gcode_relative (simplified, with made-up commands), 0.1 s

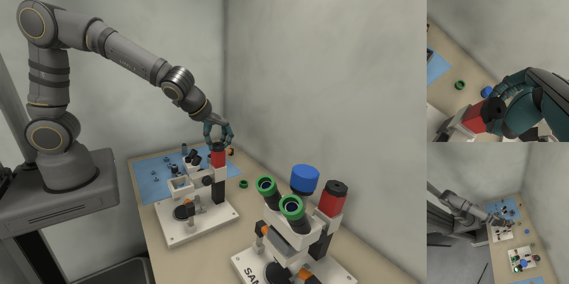R 471 -179 1014, 0 1 -100, 100 -7 0, 29, tips 2 17 103, 21 55 104, 4 62 105. Base. Camera 219 -658 1284, 40 80 -44, 89 -45 -1

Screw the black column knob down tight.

G91 G1 X0.0 Y0.0 Z0.0 A0.0 B0.0 C0.0 S14.3
